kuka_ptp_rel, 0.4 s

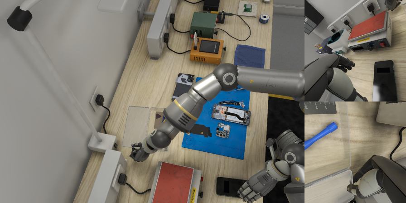R joints -32 139 38 64 83 -34 -48, 879 -469 25, 35 -81 -48, 45 59 -67, 0, tips 13 29 104, 14 43 105, 5 37 61, -8 34 54, -18 33 49. L joints 121 7 -76 118 46 -115 95, 607 -95 122, 0 0 -100, -100 0 0, 81, tips 13 10 103, 18 -89 104, 3 -89 105, -11 -90 102, -24 -88 86. Torso joints 70. Camera 936 -30 1071, -19 -48 -85, -86 50 -9

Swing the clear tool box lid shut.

R: PTP_REL {A1 -2.77, A2 2.16, A3 9.80, A4 -6.83, A5 -1.51, A6 -14.66, A7 19.89}
L: PTP_REL {A1 -0.17, A2 0.04, A3 -0.12, A4 -0.04, A5 -0.07, A6 0.13, A7 0.01}
SET_torso({t1 0.8})
